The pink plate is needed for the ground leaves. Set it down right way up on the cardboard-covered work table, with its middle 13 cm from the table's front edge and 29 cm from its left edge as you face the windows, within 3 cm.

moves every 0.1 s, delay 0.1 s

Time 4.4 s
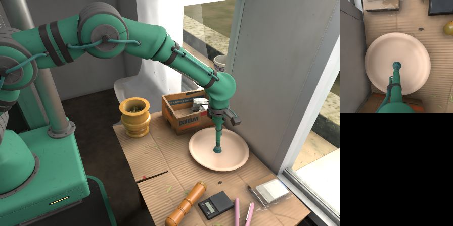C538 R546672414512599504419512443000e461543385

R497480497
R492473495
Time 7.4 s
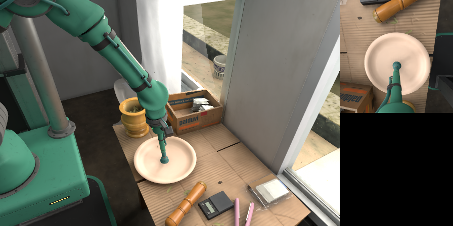C538 R494671401511599505419512443000e431519377

R500503499500500500500
hold
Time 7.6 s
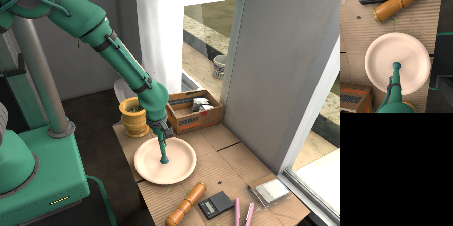C538 R494672401511599505419511443000e432519377

hold
hold
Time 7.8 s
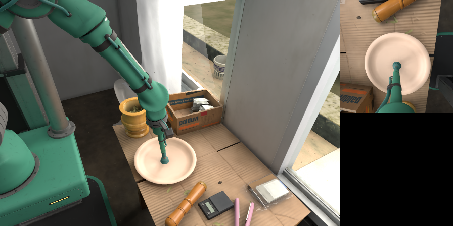C538 R494672401511599505419511443000e432519377

hold
hold
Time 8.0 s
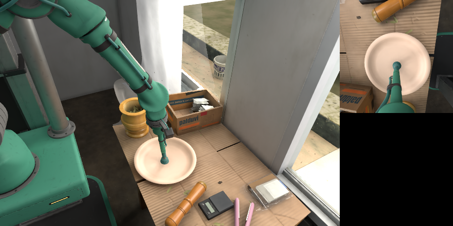C538 R494672401511599505419511443000e432519377

hold
hold
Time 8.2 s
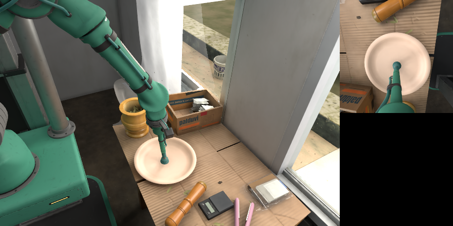C538 R494672401511599505419511443000e432519377

hold
hold
